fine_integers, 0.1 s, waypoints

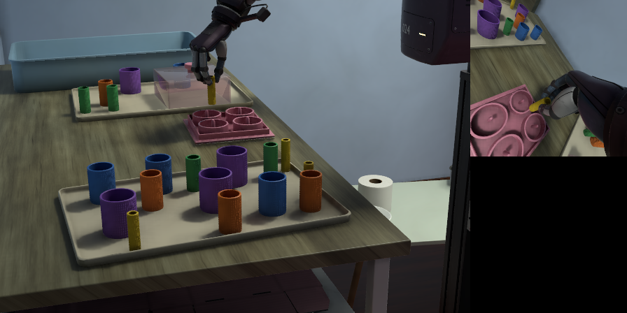R 446 -255 121, 0 -1 -100, 91 41 0, 9, tips 14 28 104, 21 49 105, 6 50 105, -8 35 47, -18 35 43. Base. Camera 745 1162 475, -22 -91 -34, -97 24 -2
44650,-25482,12146,17101,26333,-103,867,1389,2806,10410,2061,4907,10528,577,4960,10504,-807,3542,4720,-1832,3511,4278,0,0,0

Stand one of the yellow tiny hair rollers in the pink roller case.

44996,-22557,10617,16259,26879,39,0,1507,3997,10012,1889,4359,10323,528,4300,10217,-818,3468,4795,-1786,3435,4339,73,-12,-7
